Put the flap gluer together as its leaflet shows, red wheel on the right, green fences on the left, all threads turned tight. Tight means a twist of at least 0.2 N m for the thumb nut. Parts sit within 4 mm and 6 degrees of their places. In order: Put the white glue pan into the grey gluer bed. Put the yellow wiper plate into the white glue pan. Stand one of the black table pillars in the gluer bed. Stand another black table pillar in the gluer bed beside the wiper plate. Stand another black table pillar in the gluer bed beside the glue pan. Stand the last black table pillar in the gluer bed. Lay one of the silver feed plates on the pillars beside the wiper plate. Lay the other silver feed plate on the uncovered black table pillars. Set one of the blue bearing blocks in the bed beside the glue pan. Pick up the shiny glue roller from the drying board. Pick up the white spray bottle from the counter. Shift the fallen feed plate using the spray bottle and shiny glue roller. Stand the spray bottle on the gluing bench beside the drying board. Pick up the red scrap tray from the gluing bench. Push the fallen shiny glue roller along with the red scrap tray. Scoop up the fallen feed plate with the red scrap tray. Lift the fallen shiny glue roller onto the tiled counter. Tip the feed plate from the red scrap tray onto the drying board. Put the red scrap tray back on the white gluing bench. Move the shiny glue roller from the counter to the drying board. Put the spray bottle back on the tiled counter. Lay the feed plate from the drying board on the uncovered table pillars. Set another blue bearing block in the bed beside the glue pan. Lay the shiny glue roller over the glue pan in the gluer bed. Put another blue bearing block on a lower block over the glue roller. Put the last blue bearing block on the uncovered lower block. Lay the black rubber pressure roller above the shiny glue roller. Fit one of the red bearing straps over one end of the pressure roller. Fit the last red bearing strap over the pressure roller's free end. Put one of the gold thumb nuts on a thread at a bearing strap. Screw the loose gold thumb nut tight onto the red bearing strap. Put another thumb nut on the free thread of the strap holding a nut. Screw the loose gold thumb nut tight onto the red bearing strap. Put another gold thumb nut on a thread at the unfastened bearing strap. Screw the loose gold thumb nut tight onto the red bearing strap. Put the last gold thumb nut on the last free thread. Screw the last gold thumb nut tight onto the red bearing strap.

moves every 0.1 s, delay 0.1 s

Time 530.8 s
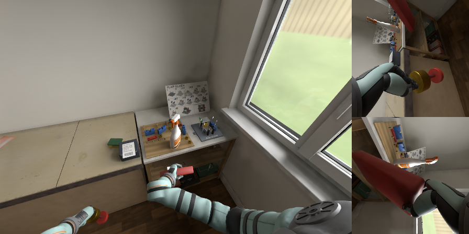C538 R511658336562576519499477597000t514531603i521542604m504542602e554626278 L408674296460590518453497412000t510460602i518465603m503457606e391609203 E478536

R499486495499500499500 L495488503i499506497
R500483494498499499500 L494486504499500501500t507479488i500508496
R500479492497499499500t505529484i495487494 L493484505498499502500i500508496
R499475490497500499500 L491482506497499502500
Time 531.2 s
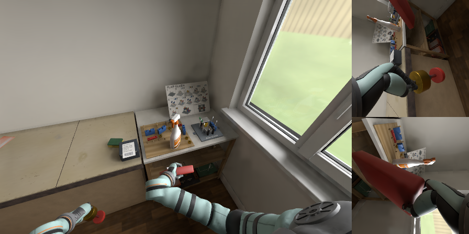C538 R511652334563575517497480598000t514531603i521542604m504542602e554627276 L405670298458589516454494412000t509460602i516466602m502457606e389606205 E478536

R498472488496500498500 L489480507497499502500i500505498
R498471488496499498500 L488479508497499503500i500504498
R498471488496499498500 L488479508497499503500
R499471489496500497500 L489479507497499502500i500507496
